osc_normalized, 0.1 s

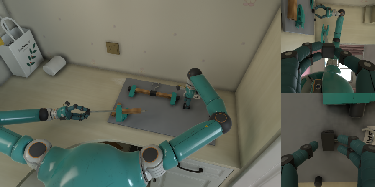R 552 -439 52, 0 0 -100, 99 -16 0, 37, tips 0 -28 145, 12 26 146, -12 26 147. L 396 130 132, 10 -99 6, 0 6 100, 20, tips 0 19 145, 12 -18 146, -12 -18 146. Base. Camera -222 -209 987, 67 5 -74, 6 -100 -1

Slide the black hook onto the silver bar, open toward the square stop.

[0.002, -0.002, -0.027, 0.000, 0.000, 0.000, 0.56, 0.000, 0.006, 0.000, 0.000, -0.007, 0.000, 0.000, -0.007, 0.000, 0.000, 0.000, 0.000, 0.000, 0.000, 0.000, 0.92, 0.000, 0.000, 0.000, 0.000, 0.000, 0.000, 0.000, 0.000, 0.000, 0.000, 0.000, 0.000]
